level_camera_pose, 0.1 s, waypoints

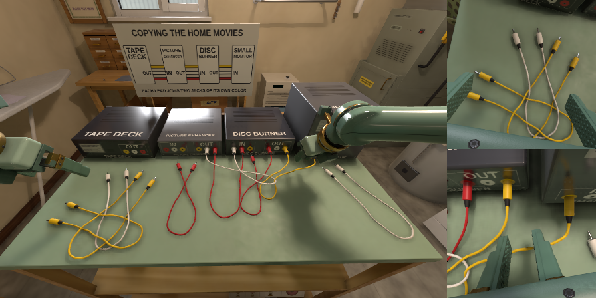R 254 377 390, -9 89 45, 98 -1 22, 26. L -366 283 248, 1 90 43, 100 -1 -1, 110. Base. Head 0 41. Camera 453, 0 66 75, 100 0 0
R564594348491589545598499522026 L409571312501590543600499499110 B500500500 E500500

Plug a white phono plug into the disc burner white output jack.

R583595343492589544598498521026 E496499
